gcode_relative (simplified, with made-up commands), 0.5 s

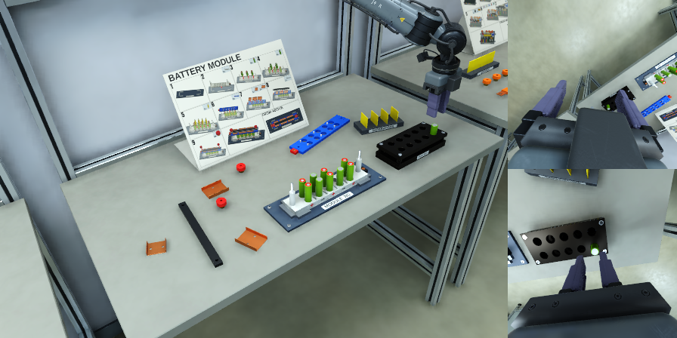R 42 -198 126, 0 0 -100, -78 62 0, 28. L 318 -39 348, 0 0 -100, 0 -100 0, 94. Base. Camera 1215 -317 747, -75 -30 -59, -31 95 -8

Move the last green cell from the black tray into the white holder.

T1 G91 G1 X-3.9 Y3.1 Z-19.9
